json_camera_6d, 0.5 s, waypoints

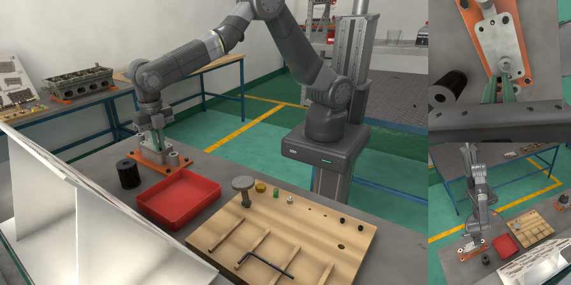R -169 12 848, 9 88 46, 81 -34 48, 9. Base. Camera 465, -7 -88 -46
{"arm": {"position": [-0.169, 0.012, 0.848], "rotation": [-0.580, -0.334, 0.743, 0.810, -0.335, 0.481], "gripper": 0.009}, "base": [0.000, 0.000, 0.000]}

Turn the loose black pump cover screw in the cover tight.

{"arm": {"position": [-0.168, 0.011, 0.849], "rotation": [0.157, -0.470, 0.868, 0.984, -0.001, -0.178], "gripper": 0.000}, "base": [0.000, 0.000, 0.000]}
